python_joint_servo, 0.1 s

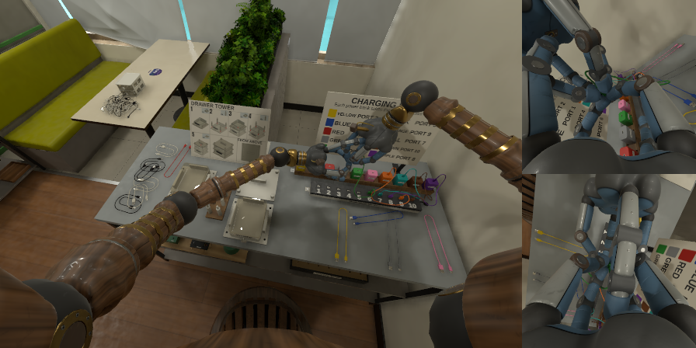R joints 73 75 -88 110 88 -85 74, 622 -354 282, 4 29 -96, 79 -60 -14, 9, tips 0 -13 179, 16 0 179, 0 15 180, -15 0 179. L joints 9 42 -73 72 133 -39 -4, 622 -358 255, -10 -100 0, -100 10 0, 0, tips 0 7 161, 116 0 177, 0 -8 162, -115 0 177. Torso joints 511. Base. Head 0 54. Camera 111 -4 886, 58 0 -81, 0 -100 0
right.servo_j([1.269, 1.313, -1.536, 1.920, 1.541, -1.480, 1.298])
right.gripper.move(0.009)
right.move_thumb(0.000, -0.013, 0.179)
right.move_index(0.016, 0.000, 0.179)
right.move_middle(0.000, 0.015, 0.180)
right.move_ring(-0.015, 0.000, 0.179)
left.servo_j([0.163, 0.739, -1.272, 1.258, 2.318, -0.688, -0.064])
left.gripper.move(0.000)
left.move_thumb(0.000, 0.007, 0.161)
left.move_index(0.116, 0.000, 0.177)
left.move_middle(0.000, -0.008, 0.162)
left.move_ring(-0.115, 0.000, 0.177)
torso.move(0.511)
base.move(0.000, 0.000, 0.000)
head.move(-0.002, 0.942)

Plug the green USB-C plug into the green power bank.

right.gripper.move(0.000)
right.move_thumb(0.000, -0.011, 0.179)
right.move_index(0.011, 0.000, 0.179)
right.move_middle(0.000, 0.010, 0.179)
right.move_ring(-0.010, 0.000, 0.179)
left.move_thumb(0.000, -0.003, 0.153)
left.move_index(0.116, 0.000, 0.176)
left.move_middle(0.000, 0.009, 0.147)
left.move_ring(-0.116, 0.000, 0.176)
head.move(-0.001, 0.943)
